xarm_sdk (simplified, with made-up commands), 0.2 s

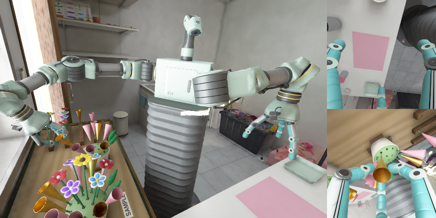R 480 -393 214, -53 21 -82, -84 2 54, 31, tips 0 -24 146, 20 12 147, -20 12 147. L 254 400 325, 0 0 -100, 0 -100 0, 142, tips 0 82 147, 71 -41 147, -71 -41 147. Base. Camera 837 201 591, -87 -33 -36, -38 92 8
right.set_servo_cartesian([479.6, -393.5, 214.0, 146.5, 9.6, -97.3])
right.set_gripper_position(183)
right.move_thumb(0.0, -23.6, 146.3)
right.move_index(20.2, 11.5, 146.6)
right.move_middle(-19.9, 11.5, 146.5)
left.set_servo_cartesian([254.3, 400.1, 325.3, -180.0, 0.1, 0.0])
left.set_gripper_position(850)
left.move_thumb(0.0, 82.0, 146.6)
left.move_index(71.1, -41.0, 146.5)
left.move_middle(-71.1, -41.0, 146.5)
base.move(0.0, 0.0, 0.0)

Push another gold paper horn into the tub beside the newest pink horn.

right.set_servo_cartesian([472.1, -390.6, 202.3, 146.0, 9.8, -97.5])
right.set_gripper_position(96)
right.move_thumb(0.0, -21.4, 145.6)
right.move_index(17.2, 10.2, 145.6)
right.move_middle(-16.9, 10.0, 145.6)
left.set_servo_cartesian([254.2, 400.0, 325.3, -180.0, 0.1, 0.0])
base.move(0.1, 0.0, 0.0)
